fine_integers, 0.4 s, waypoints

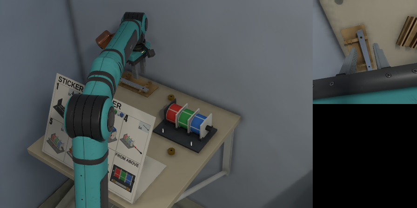R 816 164 930, -1 0 -100, -97 24 0, 36. Base. Camera -402 -466 1946, 69 32 -65, 38 -92 -5
81648,16411,92983,19383,-24632,-9,3589,0,0,0

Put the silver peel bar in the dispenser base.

84032,21954,89238,19449,-24673,-78,3589,8,8,0
